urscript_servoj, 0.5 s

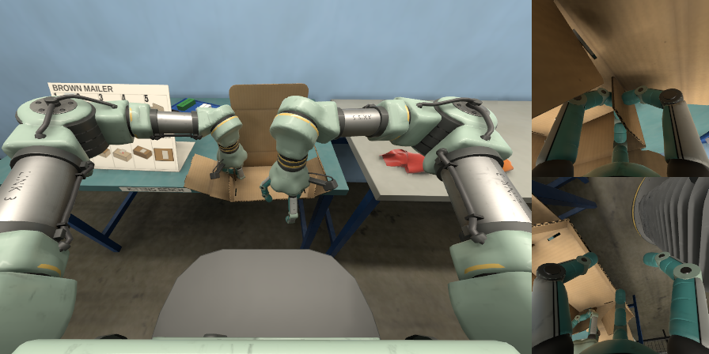R joints 95 23 -86 122 -121 113 114, 376 -52 91, 0 0 -100, -62 78 0, 74, tips 0 -45 147, 39 23 146, -39 23 147. L joints 97 26 -106 98 -124 86 142, 556 108 24, 23 0 -97, -5 100 -1, 0, tips 0 11 132, 4 -4 132, -7 -4 131. Torso joints 256. Base. Head 0 47. Camera 103 0 491, 68 0 -73, 0 -100 0
servoj([1.6544, 0.4004, -1.5009, 2.1258, -2.1073, 1.9749, 1.9838]) # right
rq_move(123) # right
set_thumb([0.000, -0.045, 0.147]) # right
set_index([0.039, 0.023, 0.146]) # right
set_middle([-0.039, 0.023, 0.147]) # right
servoj([1.7012, 0.4585, -1.8477, 1.7100, -2.1557, 1.5076, 2.4702]) # left
rq_move(255) # left
set_thumb([0.000, 0.011, 0.132]) # left
set_index([0.004, -0.004, 0.132]) # left
set_middle([-0.007, -0.004, 0.131]) # left
set_torso([0.256])
set_base([0.000, 0.000, 0.0000])
set_head([0.0017, 0.8228])

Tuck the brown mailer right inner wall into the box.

servoj([1.6070, 0.3952, -1.5424, 2.0229, -2.1513, 1.9407, 1.9895]) # right
set_index([0.038, 0.022, 0.147]) # right
servoj([1.6863, 0.4550, -1.8536, 1.6968, -2.1562, 1.5004, 2.4669]) # left
rq_move(230) # left
set_thumb([0.000, -0.007, 0.118]) # left
set_index([-0.018, 0.010, 0.107]) # left
set_middle([0.016, 0.009, 0.109]) # left
set_base([0.000, 0.000, -0.0001])
